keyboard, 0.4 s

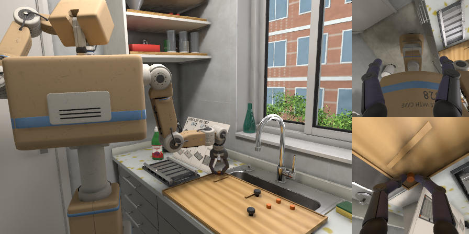R 213 520 1199, 4 98 19, -98 0 20, 15, tips 0 -16 146, 0 16 147. L -414 48 1151, 0 100 0, 98 0 20, 126, tips 0 75 146, 0 -74 147. Base. Camera 552, -1 17 99, 100 4 0

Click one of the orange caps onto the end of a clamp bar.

R> r18 s3 q1 x15 thumb 0 12 -5 index 0 -18 -7
